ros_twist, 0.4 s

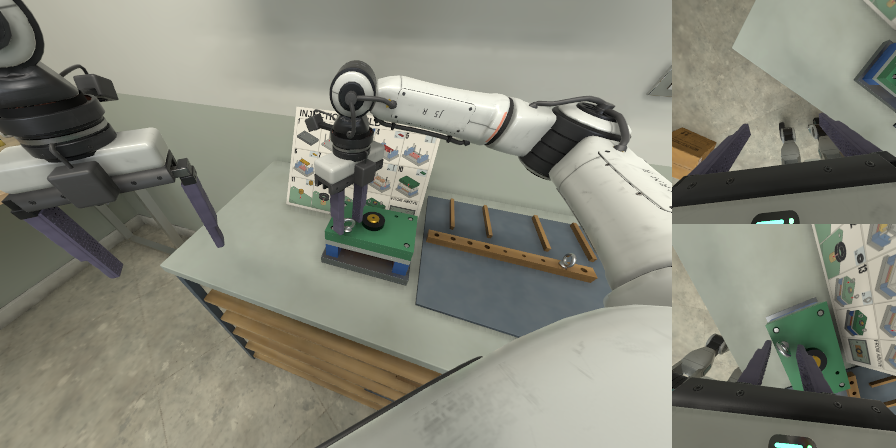R 463 -198 141, 0 -1 -100, 31 -95 1, 46. L 436 115 224, 0 0 -100, 0 -100 0, 128. Base. Camera 145 -32 487, 65 -28 -70, -39 -92 0

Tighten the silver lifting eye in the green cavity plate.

right_twist: {linear: {x: 0.000, y: 0.000, z: 0.000}, angular: {x: 0.01, y: 0.02, z: 2.08}}
right_gripper: {position: 0.046}
left_twist: {linear: {x: 0.000, y: 0.000, z: 0.000}, angular: {x: 0.00, y: 0.00, z: 0.00}}
left_gripper: {position: 0.128}
cmd_vel: {linear: {x: 0.000, y: 0.000}, angular: {z: 0.000}}
